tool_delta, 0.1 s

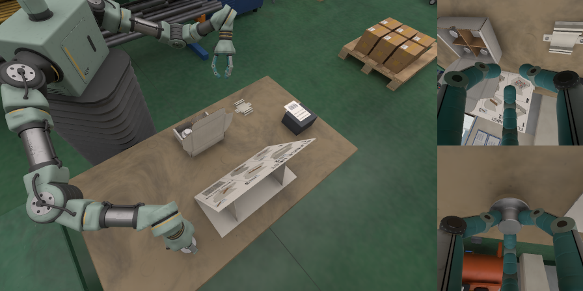R -79 783 81, 16 98 -14, 94 -11 33, 23, tips 0 -21 145, 17 10 145, -16 9 145. L 50 659 790, -1 81 -58, 49 51 70, 28, tips 0 22 146, 19 -11 146, -19 -11 147. Base. Camera 846, 3 85 52, 100 -4 0

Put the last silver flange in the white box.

R549508483501500504485t500522488i474484482m526485482 L500500500500500500501t500500500i500500500m500500500 B500500500
